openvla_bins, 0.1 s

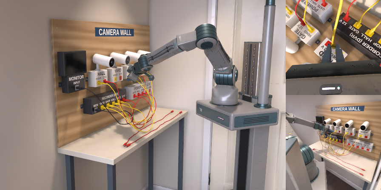R -82 -100 1776, -43 30 85, -36 81 -46, 11. Base. Camera 542, 0 -98 -19

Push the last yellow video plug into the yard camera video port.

122 129 127 128 127 126 0 128 128 128
